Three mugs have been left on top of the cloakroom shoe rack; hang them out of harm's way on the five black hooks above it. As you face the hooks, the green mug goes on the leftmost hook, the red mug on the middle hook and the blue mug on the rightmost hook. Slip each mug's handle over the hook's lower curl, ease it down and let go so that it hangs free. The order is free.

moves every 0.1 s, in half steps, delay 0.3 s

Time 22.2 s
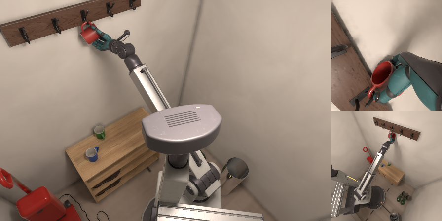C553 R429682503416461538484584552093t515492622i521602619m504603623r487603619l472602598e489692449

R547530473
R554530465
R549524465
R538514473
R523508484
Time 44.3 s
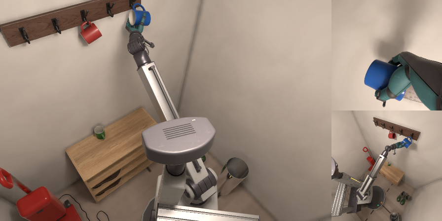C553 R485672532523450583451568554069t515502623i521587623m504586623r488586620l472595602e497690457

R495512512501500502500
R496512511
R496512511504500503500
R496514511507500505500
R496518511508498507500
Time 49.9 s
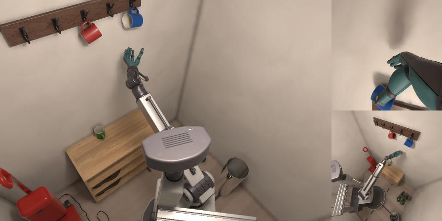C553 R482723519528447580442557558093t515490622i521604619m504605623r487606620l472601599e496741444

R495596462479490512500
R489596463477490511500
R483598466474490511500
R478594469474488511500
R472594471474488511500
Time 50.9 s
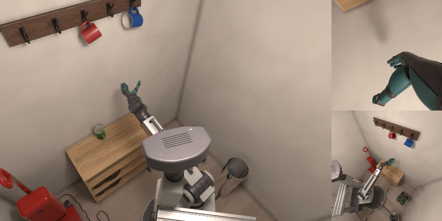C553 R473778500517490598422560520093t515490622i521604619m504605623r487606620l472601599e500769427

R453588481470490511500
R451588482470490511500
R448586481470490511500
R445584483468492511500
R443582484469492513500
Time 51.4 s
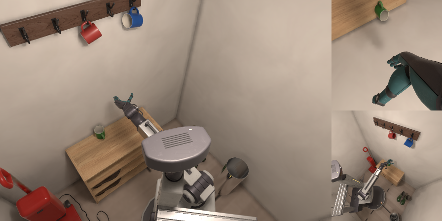C553 R459804493508518598416555497093t515490622i521604619m504605623r487606620l472601599e494780428

R440580483467492514500
R438578483467494514500
R437578484467494514500
R437576484464494513500
R432574484463494516500
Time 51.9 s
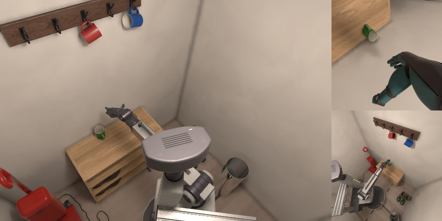C553 R442828487498546589411541477093t515490622i521604619m504605623r487606620l472601599e484791433

R431576487463494516500
R432576489465496515500
R433576491465498515500
R438580492466498512500
R448584494470498511500
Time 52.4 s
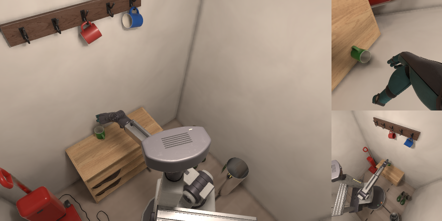C553 R422850481487571569409519464093t515490622i521604619m504605623r487606620l472601599e471805442

R462580494473500509500
R479564494480500505500
R493544495487500502500
R499520498494500501500
R501506502
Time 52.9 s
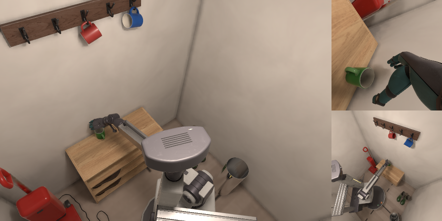C553 R409872478481586548408501461093t515490622i521604619m504605623r487606620l472601599e462822451

hold
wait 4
R500498500
hold
hold
hold
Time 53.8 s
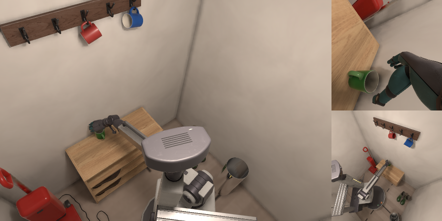C553 R409875477481587546408500461093t515490622i521604619m504605623r487606620l472601599e461825451

R501512506
R498530510
R496548515
R495560518500502500500
R495562518
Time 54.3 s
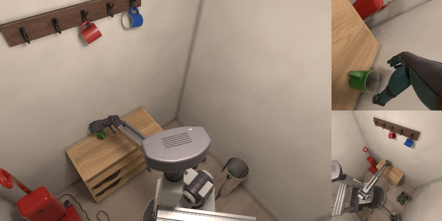C553 R408878478481587546408500461093t515490622i521604619m504605623r487606620l472601599e461827452

R496558515
R497552513
R497544513t500502500i500498501m500498500r500498500l500499501
R498534510i500499500m501500500r500496500l500498501
R499524507t500512502i500495502m500497501
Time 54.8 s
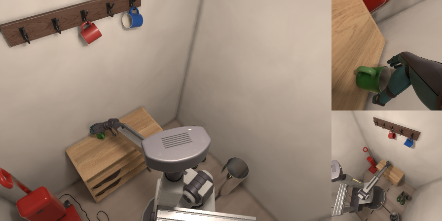C553 R407895482481587546408500462093t515490622i521604619m504605623r487606620l472601599e458842456

R499512503t500501500i500499500m500499500r500501500
Rt500503501i500498501r500499500
Rt500514501i500493502m500496500
Rt500499499i500499500m500500499r500500499l500502499
Rt500498499i500499500m500497500r500498499l500499501
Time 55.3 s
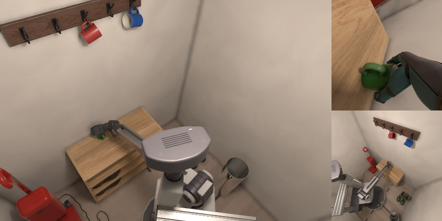C553 R406900484481587546408500462091t515496623i521601620m504603623r487603620l472599600e458847458

Rt500491498i500499500m500496499r500496500
Ri500501500m500495500r500495500
Ri500504499m500495500r500494500l500497502
Rm500494500r500495500l500497502
Ri500503499r500495500l500496502
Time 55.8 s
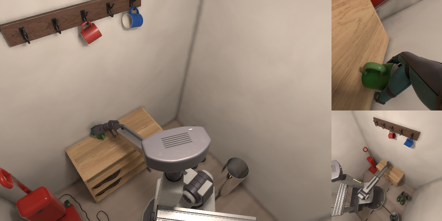C553 R406900484481587546408500462087t515495622i521597621m504598623r487599619l472599600e458847458

Rm500495500r500495500l500496502
Rm500495500r500495500l500496502
Rm500495500r500495500l500496502
Rt500512501i500495501m500497500r500501500l500499500
Rt501528501i499487503m500493500
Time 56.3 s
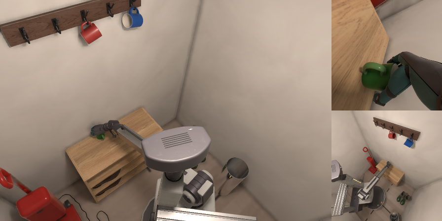C553 R406900484481587546408500462088t515493622i521602620m504591623r488590619l472593603e458847458

Rt502542497i499480504m500490500
Rt502537496i499483503m500489499
R501500502t502539492i500480502m500479497r500499500l501499500
Rr500495500l501496501
R501500502499500503500r500494500l500495502
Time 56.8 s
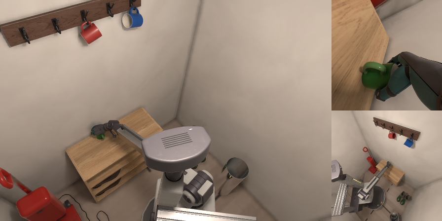C553 R406900484481587546408501462072t515505623i521593622m504591623r488591619l472592603e458847458

Ri499483501m501482497
R504500503t502541492i499484501r500494500
hold
hold
R504494498500504500500
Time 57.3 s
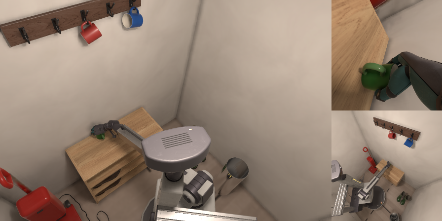C553 R406900484481587546408500462071t516503623i521590623m504588623r487586619l472587605e458847458

R506490495500512500500
R510490488500522500500t501542491i499485501m501483498
R512490483500528500500
R513492480500530500500
R513494480500532500500
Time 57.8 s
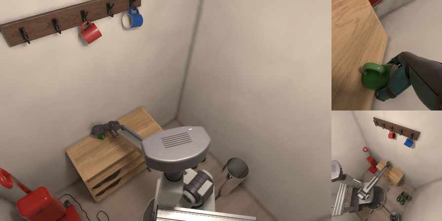C553 R407899482485587547404500471071t516503623i521589623m504587623r487585619l472586605e458846454

R512494483501530502500
R510494484501528502500
R510496484500526500500t499542491r501496500
R511496486500524500500
R511496486500524500500
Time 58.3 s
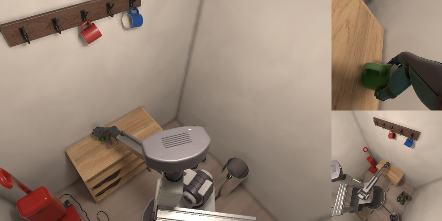C553 R411898477499587550400499499071t516503623i521590623m504588623r487585619l472586605e458845441

R511498486500526500500
R511498486500528500500
R510498484500528500500
R512498483500530500500
R514498482500532500500
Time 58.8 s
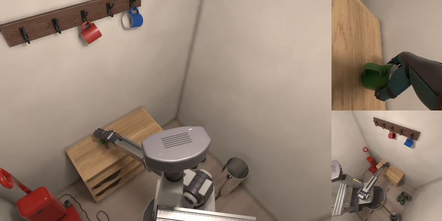C553 R414898473511587548403500524071t516503623i521590623m504588623r488585619l472586605e456845432

R514498482500534500500
R514498484500536500500
R514500482500534500500
R514502484500532500500
R510504488499524498500t498542491i499486501
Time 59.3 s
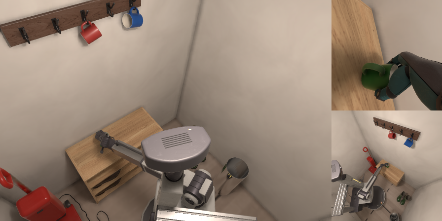C553 R418899468525587543415499552071t516503623i521590623m504588623r488585619l472586605e451845423

R505506493499514498500
R504506498500506500500
R502502499500502500500
hold
R503498501
